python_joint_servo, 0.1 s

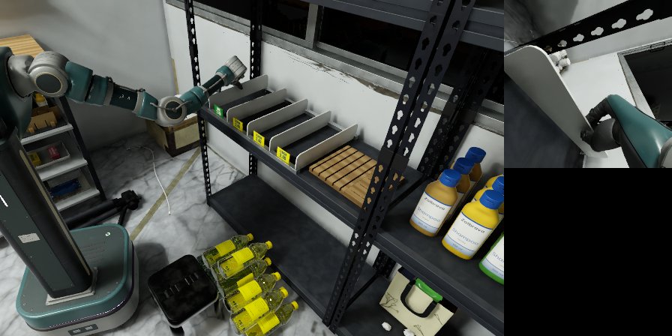R joints 4 57 49 55 70 -63 -94, 400 -786 736, 31 -52 -80, 93 35 13, 0, tips 14 39 124, 24 51 126, 6 54 125, -10 43 56, -22 42 51. Torso joints 499. Base. Camera -889 -469 1360, 74 -22 -64, -27 -96 1
arm.servo_j([0.066, 0.997, 0.856, 0.964, 1.229, -1.101, -1.632])
arm.gripper.move(0.000)
arm.move_thumb(0.014, 0.039, 0.124)
arm.move_index(0.024, 0.051, 0.126)
arm.move_middle(0.006, 0.054, 0.125)
arm.move_ring(-0.010, 0.043, 0.056)
arm.move_little(-0.022, 0.042, 0.051)
torso.move(0.499)
base.move(0.000, 0.000, 0.000)

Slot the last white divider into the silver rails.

arm.servo_j([0.054, 0.985, 0.864, 0.980, 1.225, -1.094, -1.634])
arm.move_thumb(0.017, 0.055, 0.118)
arm.move_index(0.021, 0.042, 0.122)
arm.move_middle(0.005, 0.047, 0.121)
arm.move_ring(-0.010, 0.042, 0.056)
arm.move_little(-0.021, 0.042, 0.051)
